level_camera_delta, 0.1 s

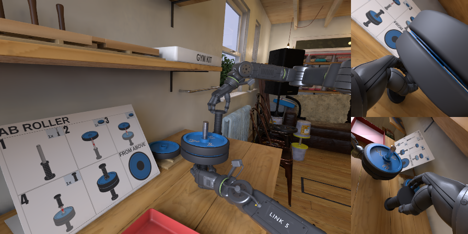R 194 151 768, -2 100 2, -95 -1 -31, 49, tips 13 8 105, 20 69 105, 5 71 105, -9 36 47, -18 35 42. L 108 326 602, 8 9 99, 99 -7 -8, 25, tips 13 -20 104, 19 -57 106, 6 -58 105, -8 -35 47, -18 -35 43. Base. Camera 1208, 0 23 97, 100 -2 0

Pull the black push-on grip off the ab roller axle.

R503562505500500500485t505545484i497476494m500477493r500500500l500500500 L500503499500500499485t501469487i499518494m499515493r499499500l500500500 B500500500
